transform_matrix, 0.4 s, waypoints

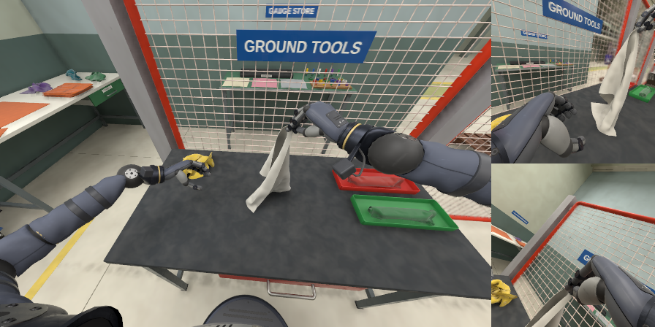R 522 -83 1232, 56 49 -67, 50 44 74, 0, tips 12 47 123, 21 46 124, 2 50 127, -12 47 122, -28 49 109. L 503 198 1001, -6 -73 -68, -91 31 -25, 44, tips 15 -17 124, 21 -77 126, 4 -77 125, -13 -77 121, -28 -79 109. Base. Head 5 45. Camera 131 7 1478, 70 6 -71, 9 -100 0
right matrix: -0.655 0.504 0.563 0.522 0.755 0.439 0.487 -0.083 -0.002 0.744 -0.668 1.232; gripper: 0.000; thumb: 0.012 0.047 0.123; index: 0.021 0.046 0.124; middle: 0.002 0.050 0.127; ring: -0.012 0.047 0.122; little: -0.028 0.049 0.109
left matrix: -0.400 -0.915 -0.059 0.503 -0.610 0.314 -0.727 0.198 0.684 -0.255 -0.684 1.001; gripper: 0.044; thumb: 0.015 -0.017 0.124; index: 0.021 -0.077 0.126; middle: 0.004 -0.077 0.125; ring: -0.013 -0.077 0.121; little: -0.028 -0.079 0.109
base: 0.000 0.000 0.000
head: 0.086 0.786

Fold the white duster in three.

right thumb: 0.020 0.077 0.106; index: 0.019 0.029 0.116; middle: 0.005 0.037 0.120; ring: -0.012 0.048 0.121; little: -0.027 0.049 0.109
